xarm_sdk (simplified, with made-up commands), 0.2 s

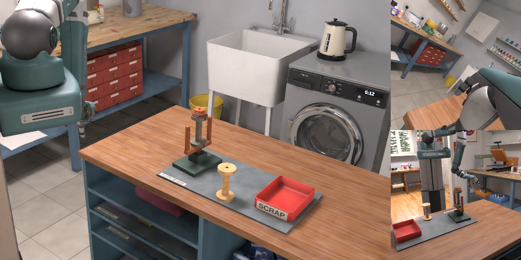R 282 391 142, 13 36 -92, 58 73 36, 46, tips 15 5 125, 15 88 126, 6 44 74. Camera -129 -1059 867, 45 77 -45, 87 -49 3
arm.set_servo_cartesian([281.7, 390.8, 141.9, 158.6, -6.7, 143.8])
arm.set_gripper_position(408)
arm.move_thumb(15.4, 4.8, 124.6)
arm.move_index(15.4, 88.2, 125.7)
arm.move_middle(6.1, 43.7, 74.0)

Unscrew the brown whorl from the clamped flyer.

arm.set_servo_cartesian([331.8, 390.5, 167.6, 160.7, -7.7, 137.5])
arm.set_gripper_position(411)
arm.move_index(15.6, 87.8, 125.5)
arm.move_middle(6.1, 43.7, 73.8)
